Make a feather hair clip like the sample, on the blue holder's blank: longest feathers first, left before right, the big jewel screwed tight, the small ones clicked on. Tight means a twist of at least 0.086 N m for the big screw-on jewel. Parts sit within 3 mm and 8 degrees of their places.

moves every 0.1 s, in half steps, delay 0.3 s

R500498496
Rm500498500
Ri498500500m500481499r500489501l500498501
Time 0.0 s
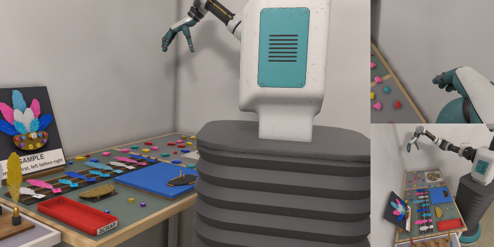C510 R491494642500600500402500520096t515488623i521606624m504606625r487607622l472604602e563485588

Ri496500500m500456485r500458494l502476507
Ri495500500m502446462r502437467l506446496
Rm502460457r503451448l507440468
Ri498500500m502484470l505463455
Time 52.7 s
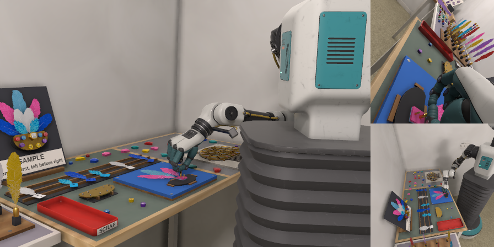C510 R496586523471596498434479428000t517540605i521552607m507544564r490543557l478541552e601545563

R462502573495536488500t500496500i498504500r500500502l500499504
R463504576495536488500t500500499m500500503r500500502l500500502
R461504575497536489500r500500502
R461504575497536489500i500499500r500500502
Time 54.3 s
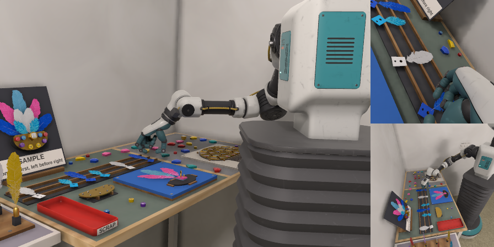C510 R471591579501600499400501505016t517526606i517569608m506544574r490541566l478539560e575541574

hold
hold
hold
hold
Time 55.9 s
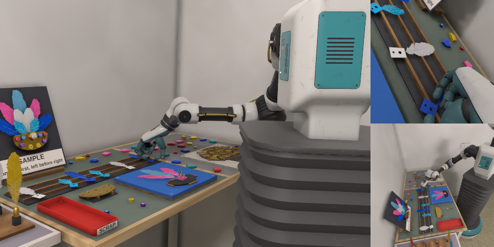C510 R471596580500600500400500505016t517526606i517569608m506544574r490541566l478539560e575544571

R500498500
hold
R501500498
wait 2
R499498497
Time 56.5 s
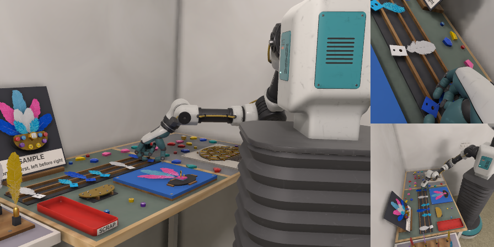C510 R471597580500600500400500505016t517526606i517569608m506544574r490541566l478539560e575545571

hold
hold
hold
Rt500504500i500495500
hold
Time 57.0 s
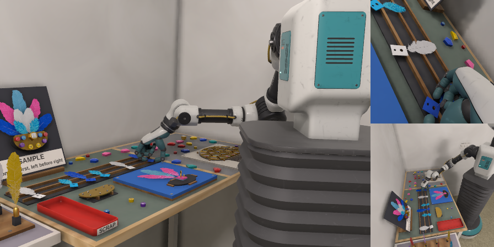C510 R471597580500600500400500505016t517526606i517569608m506544574r490541566l478539560e575545571

Rt500504500i500495500
Ri500495500
Rt500502500i500499500
Rt500498500i500498499
Rt500500499i501496498m500500498r500500499l501500499
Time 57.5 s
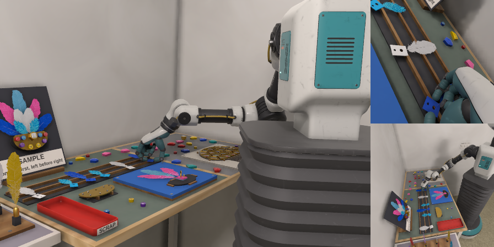C510 R471597580500600500400500505009t517530606i517564608m506544574r490541566l478539560e575545571

Rt500503498i501494497m500500497r500500497l501500497
Rm500500497
Ri501493497m500500497r500500497l501500497
Rm500500497r500500497
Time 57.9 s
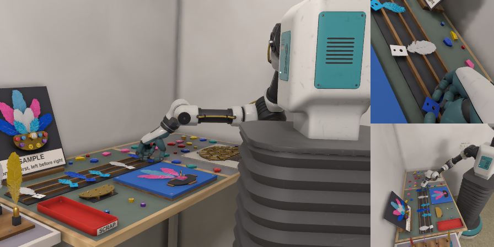C510 R471597580500600500400500505009t517530606i518563608m506544573r490541565l479539558e575545571

Rt501505499i502492497m500500497l500500498
Rm500500497r500500497l500500498
R504494497m500500497l500500498
R504478497m500500497r500501497l500501498
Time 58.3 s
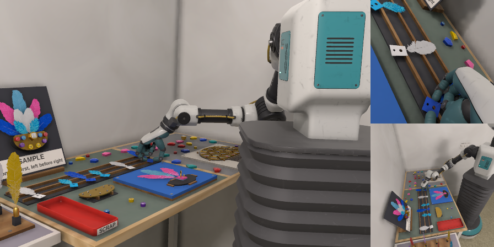C510 R471597580500600500400500505008t517531606i518563608m507544569r490540561l479539555e575545571

R504458493500498500500m500500497l500501498
R513446477500492500500i501491496m500500497r500501498
R519446460499482497500t500504498i500494498m500501498l500501499
R530464441498472495500t500502498i500496498m500501500r499501499
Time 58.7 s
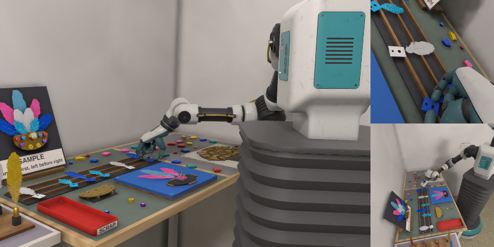C510 R471594580500600500400500505007t518531607i519562608m507544565r490541558l479540553e576542573

R535482428497464494500t500503498m500500502r499501501l500500501
R539492421495460493500t500504498i501495498
R537492420495460493500
R536492422497460494500
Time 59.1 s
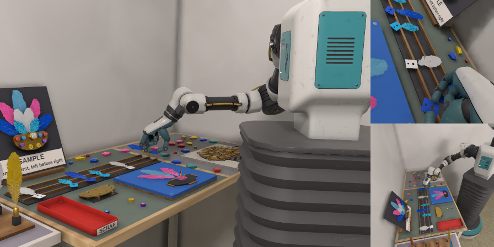C510 R477587569503600499401503487008t518531607i518562608m507545564r490542557l478541552e579533580

R539492421497460494500
R539492421497460494500m500500501r500500501
R536492422497460494500l501500501
R536492422498460492500m500500501
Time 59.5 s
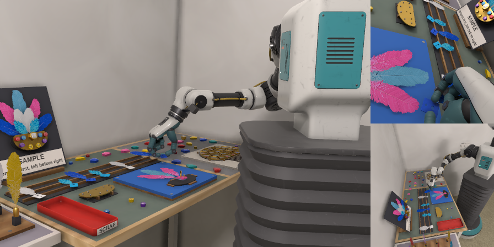C510 R485585553508600499409507459007t517531607i518561609m507544565r490542558l478541553e581531581

R537492420498460492500
R536492422495462493500
R533496427497466494500
R526506444498474495500m500500501
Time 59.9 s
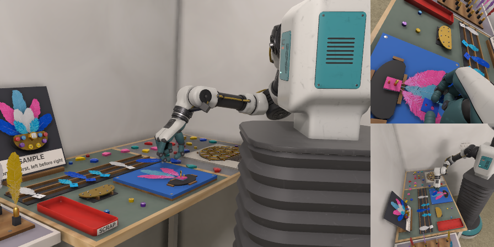C510 R494584537513599500425510435007t517531607i518561609m507544566r490542559l479541554e581541573

R517514461499486497500
R509512480499494497500m500500499r500500499
Rt500503498i500497499m500500499
hold
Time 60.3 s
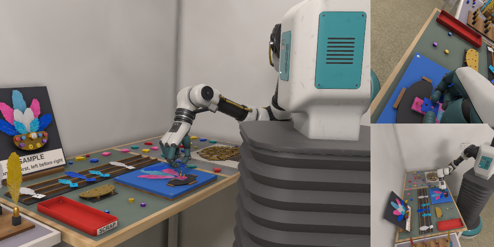C510 R500585525516599501439511422007t517531607i518561609m506544567r490542559l479541554e580554559

Ri500496498m500500501r500499500
hold
hold
hold
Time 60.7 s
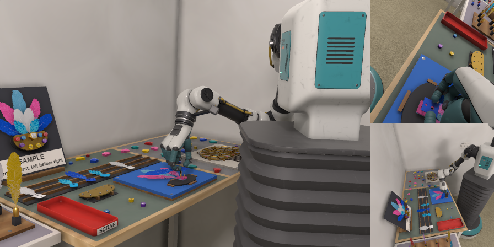C510 R500586525517599501439511421007t517531607i518562609m507544566r490542559l479541554e580555558

R497500496
hold
hold
hold
R500498500498500504500
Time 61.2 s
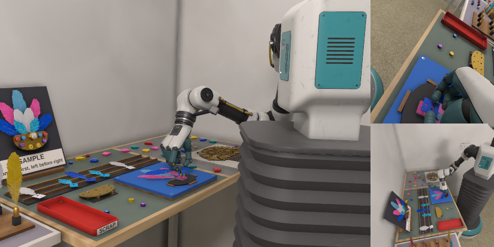C510 R500586524517599501439511421007t517531607i518562609m507544567r490541559l479541554e580556557

R500500500493502505500
R498500499489504508500
R498500499486504508500
R498502499490502506500
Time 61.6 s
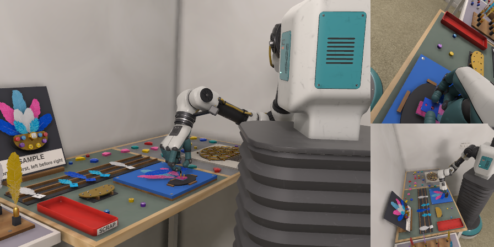C510 R500586525515599500439510421007t517531607i518562609m507544567r490541559l479541554e581554560

R498504499495502504500
R499504497
R499504497
R499506497
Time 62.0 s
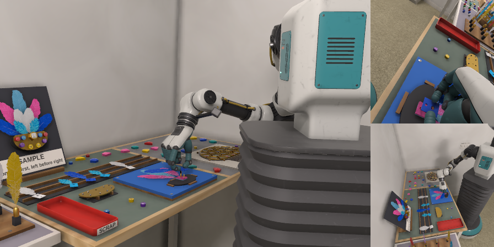C510 R499587525511599492437501422007t517531607i518562609m507544567r490541559l479541554e584548566

R499508497
R499508497
R499508497
R499508497
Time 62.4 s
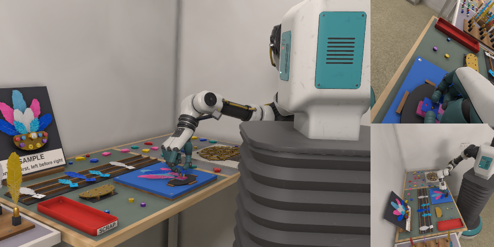C510 R499589525510599492437500423007t517531607i518562609m507544567r490541559l479541554e585549565

R499508497
R499508497
R498508499
R498506499
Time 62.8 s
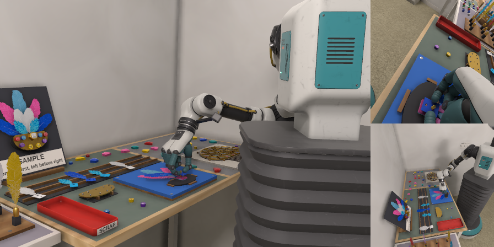C510 R499591525510599492437500423007t517531607i518562609m507544567r490541559l479541554e586551563

hold
R499500497
hold
hold
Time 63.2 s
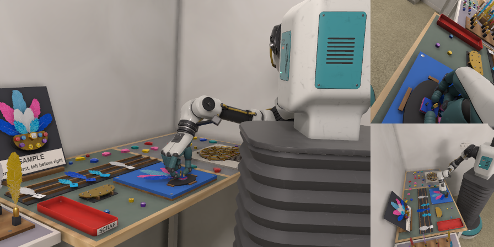C510 R499593525510599492437500423007t517531607i518562609m507544567r490541559l479541554e586552562

hold
Rt500501499i500498499
Rt500499500i500501500
Rt500497500i500502500
R499494497t500495501i500505500
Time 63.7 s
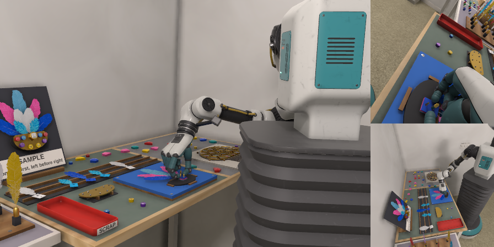C510 R499593525510599492437500423007t517531607i518562609m507544567r490541559l479541554e586552561

R499480497t500496500i499507500m500500502r500500502l500500502
R498464499i499505499m500499504r500500503l500499504
R490452510502498501500i500502499m500499505r500500503
R477450526504496505500m500500504r500500503l501499503
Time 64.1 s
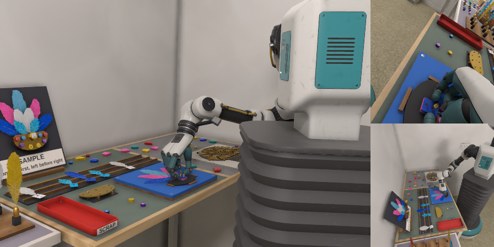C510 R499591525510599492437500423014t517526607i517567609m507544568r490541560l479541554e586551563

R458464548508492511500i500499500m500500503l500500502
R443484567510490515500r500500502
R440496579509486512500l500500501
R446498586505484507500r500499501
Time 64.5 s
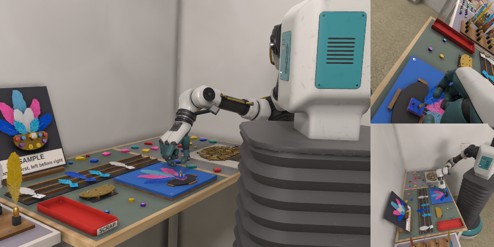C510 R495583530506600495439500421015t517526607i517569608m506543573r490541564l479539558e581541574

R453498593503484504500r500499501
R460498597501484503500
R471498598502484501500r500500501
R479496600500482500500
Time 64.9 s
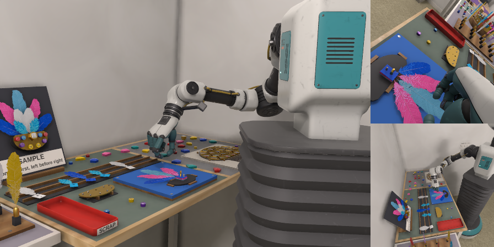C510 R483583549501600500448500415015t517526607i517568608m506543574r490540565l478539559e572534580

R489496603500482500500
R495496605502482501500
R506498601503484499500
R514498599503484499500
